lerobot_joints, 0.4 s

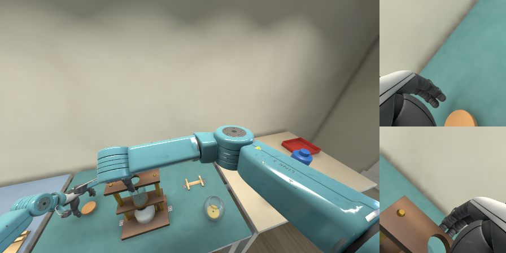R joints 87 -2 -89 90 45 -92 91, 469 96 273, 1 0 -100, 100 1 1, 53, tips 15 12 124, 21 80 126, 4 80 125. L joints 41 42 -44 62 61 -40 -10, 573 364 54, 0 0 -100, -96 27 0, 77, tips 15 -1 124, 22 -93 126, 4 -93 125. Torso joints 367. Base. Camera 135 -24 686, 82 -23 -53, -27 -96 0
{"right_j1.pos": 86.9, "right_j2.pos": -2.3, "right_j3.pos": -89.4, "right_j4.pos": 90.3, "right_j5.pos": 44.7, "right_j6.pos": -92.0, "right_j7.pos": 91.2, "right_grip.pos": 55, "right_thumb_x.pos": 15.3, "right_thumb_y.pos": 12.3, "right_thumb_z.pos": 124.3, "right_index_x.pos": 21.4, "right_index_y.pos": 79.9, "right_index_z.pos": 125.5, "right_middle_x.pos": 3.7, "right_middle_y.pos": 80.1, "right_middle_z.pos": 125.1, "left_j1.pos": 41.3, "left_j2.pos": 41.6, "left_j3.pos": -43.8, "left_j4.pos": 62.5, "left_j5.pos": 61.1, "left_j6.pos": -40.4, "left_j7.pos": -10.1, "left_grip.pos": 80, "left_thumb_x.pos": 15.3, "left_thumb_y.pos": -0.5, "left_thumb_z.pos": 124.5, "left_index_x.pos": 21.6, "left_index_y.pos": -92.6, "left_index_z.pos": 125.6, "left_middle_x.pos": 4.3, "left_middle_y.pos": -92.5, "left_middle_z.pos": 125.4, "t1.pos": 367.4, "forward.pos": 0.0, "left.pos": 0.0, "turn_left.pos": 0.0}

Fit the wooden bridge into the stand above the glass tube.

{"right_j1.pos": 86.2, "right_j2.pos": -2.3, "right_j3.pos": -89.8, "right_j4.pos": 90.1, "right_j5.pos": 44.1, "right_j6.pos": -91.5, "right_j7.pos": 91.3, "right_grip.pos": 40, "right_thumb_x.pos": 15.8, "right_thumb_y.pos": 31.5, "right_thumb_z.pos": 121.3, "right_index_x.pos": 20.3, "right_index_y.pos": 68.5, "right_index_z.pos": 123.5, "right_middle_x.pos": 3.8, "right_middle_y.pos": 71.9, "right_middle_z.pos": 123.4, "left_j1.pos": 41.3, "left_j2.pos": 41.6, "left_j3.pos": -43.8, "left_j4.pos": 62.4, "left_j5.pos": 61.1, "left_j6.pos": -40.4, "left_j7.pos": -10.2, "left_grip.pos": 80, "left_thumb_x.pos": 15.4, "left_thumb_y.pos": -1.2, "left_thumb_z.pos": 124.5, "left_index_x.pos": 21.6, "left_index_y.pos": -92.1, "left_index_z.pos": 125.4, "left_middle_x.pos": 4.3, "left_middle_y.pos": -92.0, "left_middle_z.pos": 125.4, "t1.pos": 367.4, "forward.pos": 0.0, "left.pos": 0.0, "turn_left.pos": 0.0}
